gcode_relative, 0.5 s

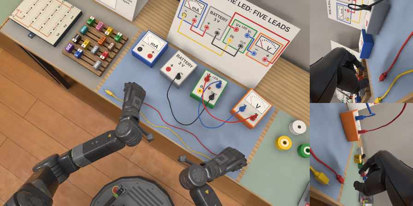R 512 -129 866, 27 -65 -71, 96 13 24, 10, tips 15 29 125, 15 64 126, 7 43 74, -10 40 66, -21 39 59. L 457 351 867, 12 70 -71, -97 -7 -24, 10, tips 15 -29 124, 16 -64 125, 6 -43 74, -10 -40 66, -21 -39 59. Base. Camera 287 53 1873, 19 18 -96, 66 -75 -1

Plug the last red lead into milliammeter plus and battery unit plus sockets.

T1 G91 G1 X2.3 Y-0.2 Z-40.3 A-3.2 B10.7 C-1.2 S9.5
T2 G91 G1 X1.7 Y0.3 Z-40.6 A0.3 B11.4 C1.6 S9.5
